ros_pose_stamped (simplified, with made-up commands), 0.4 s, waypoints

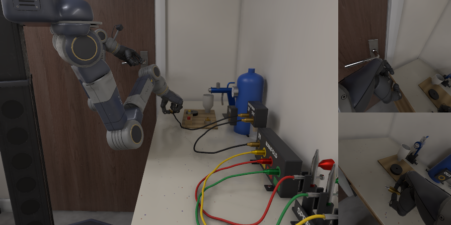R 473 50 825, 2 23 -97, 100 -7 1, 2, tips 17 34 106, 18 58 108, 6 45 62, -10 43 55, -22 42 50. L 413 291 1022, 52 -48 -71, -68 -73 0, 17, tips 17 -24 106, 17 -69 108, 7 -43 74, -10 -40 67, -21 -39 60. Base. Camera 9 -975 1179, 39 87 -29, 91 -40 0
right_pose: {position: {x: 0.4734, y: 0.0501, z: 0.8255}, orientation: {x: -0.726, y: -0.677, z: -0.088, w: 0.077}}
right_gripper: {position: 0.0020}
right_thumb: {thumb_x: 0.0171, thumb_y: 0.0343, thumb_z: 0.1056}
right_index: {index_x: 0.0185, index_y: 0.0576, index_z: 0.1083}
right_middle: {middle_x: 0.0064, middle_y: 0.0451, middle_z: 0.0615}
right_ring: {ring_x: -0.0098, ring_y: 0.0429, ring_z: 0.0553}
right_little: {little_x: -0.0222, little_y: 0.0421, little_z: 0.0496}
left_pose: {position: {x: 0.4126, y: 0.2910, z: 1.0221}, orientation: {x: 0.859, y: -0.339, z: 0.356, w: 0.140}}
left_gripper: {position: 0.0170}
left_thumb: {thumb_x: 0.0171, thumb_y: -0.0244, thumb_z: 0.1060}
left_index: {index_x: 0.0174, index_y: -0.0695, index_z: 0.1077}
left_middle: {middle_x: 0.0066, middle_y: -0.0435, middle_z: 0.0744}
left_ring: {ring_x: -0.0100, ring_y: -0.0398, ring_z: 0.0667}
left_little: {little_x: -0.0210, little_y: -0.0389, little_z: 0.0596}
base: {forward: 0.0000, left: 0.0000, turn_left: 0.000}

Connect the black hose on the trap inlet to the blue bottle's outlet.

right_pose: {position: {x: 0.4820, y: 0.0291, z: 0.8543}, orientation: {x: -0.819, y: -0.562, z: -0.098, w: 0.064}}
right_gripper: {position: 0.0002}
right_thumb: {thumb_x: 0.0190, thumb_y: 0.0474, thumb_z: 0.0987}
right_index: {index_x: 0.0216, index_y: 0.0424, index_z: 0.0987}
right_middle: {middle_x: 0.0064, middle_y: 0.0444, middle_z: 0.0620}
right_ring: {ring_x: -0.0099, ring_y: 0.0430, ring_z: 0.0553}
right_little: {little_x: -0.0216, little_y: 0.0420, little_z: 0.0501}
left_pose: {position: {x: 0.4127, y: 0.2911, z: 1.0220}, orientation: {x: 0.860, y: -0.339, z: 0.356, w: 0.140}}
left_gripper: {position: 0.0173}
left_thumb: {thumb_x: 0.0170, thumb_y: -0.0243, thumb_z: 0.1060}
left_middle: {middle_x: 0.0066, middle_y: -0.0435, middle_z: 0.0745}
left_ring: {ring_x: -0.0101, ring_y: -0.0398, ring_z: 0.0665}
left_little: {little_x: -0.0207, little_y: -0.0389, little_z: 0.0597}
base: {forward: 0.0000, left: -0.0001, turn_left: 0.000}
